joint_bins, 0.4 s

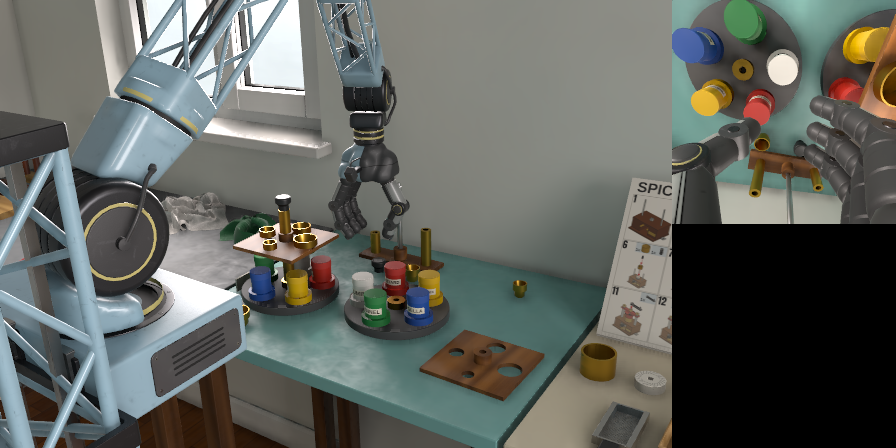R joints 10 42 22 101 -21 42 -76, 733 79 165, -1 1 -100, -16 99 1, 50, tips 0 -38 176, 30 35 178, 0 35 178, -30 35 178. Torso joints 569. Camera -401 -733 713, 73 58 -36, 61 -79 -5

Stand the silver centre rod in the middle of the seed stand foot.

100 138 100 74 159 162 229 83 128 128 128 128 128 128 128 128 128 128 128 128 128
